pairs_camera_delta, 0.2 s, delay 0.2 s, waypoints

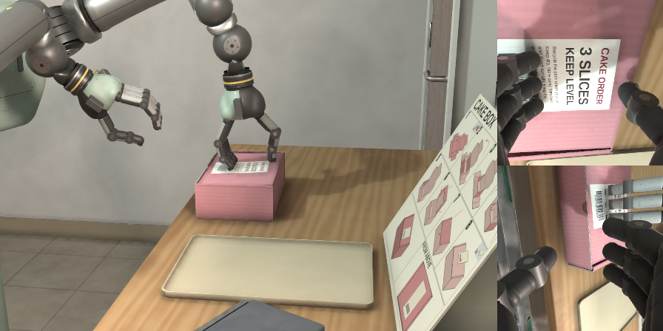R -206 -75 1393, 75 56 37, 66 -67 -33, 39, tips 0 -29 145, 23 27 147, 0 27 147, -23 28 147. L 5 -18 1424, 16 95 28, 98 -11 -18, 65, tips 0 43 145, 23 -41 147, 0 -41 147, -23 -40 147. Base. Camera 508, -2 -95 -30

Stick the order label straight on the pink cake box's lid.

R: position x=+1 y=+1 z=+0 rotation rx=-0.3 ry=+0.2 rz=+0.1 grip=-1 thumb thumb_x=+0 thumb_y=+0 thumb_z=+0 index index_x=+0 index_y=-1 index_z=+0 middle middle_x=+0 middle_y=-1 middle_z=+0 ring ring_x=+0 ring_y=+0 ring_z=+0 | L: position x=-23 y=+4 z=+6 rotation rx=+0.1 ry=+0.7 rz=+0.0 grip=+5 thumb thumb_x=+0 thumb_y=+0 thumb_z=+0 index index_x=+0 index_y=-2 index_z=+1 middle middle_x=+0 middle_y=-5 middle_z=+0 ring ring_x=+0 ring_y=-7 ring_z=+0 | base forward=+0 left=+0 turn_left=+0.0
